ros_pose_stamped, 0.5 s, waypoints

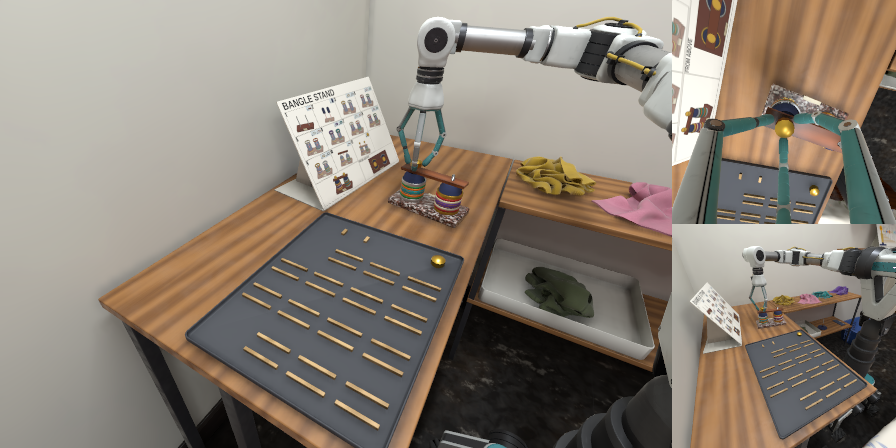R 513 -427 122, 0 -1 -100, -96 29 0, 36, tips 0 -24 199, 21 12 199, -22 12 200. Camera 270 389 485, 42 -71 -56, -85 -52 1
pose: {position: {x: 0.5132, y: -0.4272, z: 0.1216}, orientation: {x: 0.597, y: -0.803, z: 0.002, w: 0.002}}
gripper: {position: 0.0356}
thumb: {thumb_x: 0.0000, thumb_y: -0.0240, thumb_z: 0.1992}
index: {index_x: 0.0210, index_y: 0.0116, index_z: 0.1994}
middle: {middle_x: -0.0216, middle_y: 0.0117, middle_z: 0.1999}

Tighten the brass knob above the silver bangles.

pose: {position: {x: 0.5125, y: -0.4255, z: 0.1217}, orientation: {x: 0.971, y: -0.241, z: 0.001, w: 0.000}}
gripper: {position: 0.0355}
thumb: {thumb_x: 0.0000, thumb_y: -0.0241, thumb_z: 0.1991}
index: {index_x: 0.0211, index_y: 0.0116, index_z: 0.1994}
middle: {middle_x: -0.0217, middle_y: 0.0116, middle_z: 0.1999}
